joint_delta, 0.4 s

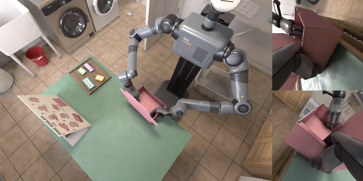R joints 10 53 -28 110 78 -60 -54, 480 -199 22, 10 1 -99, 16 99 3, 13, tips 17 30 123, 25 59 125, 6 59 125, -14 59 122. L joints 33 51 -71 110 25 -26 -27, 527 36 29, 65 -3 -76, 10 99 5, 3, tips 13 -41 122, 25 -61 123, 6 -61 124, -14 -61 121. Torso joints 757. Base. Camera 834 98 1124, -33 -26 -91, -61 79 -1

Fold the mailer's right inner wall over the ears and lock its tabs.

R472489552459614510388487t504529489i498481492m500488495r501493497 L502494491481508502496497t508473487i499513495m500508497r500504499 B500500500
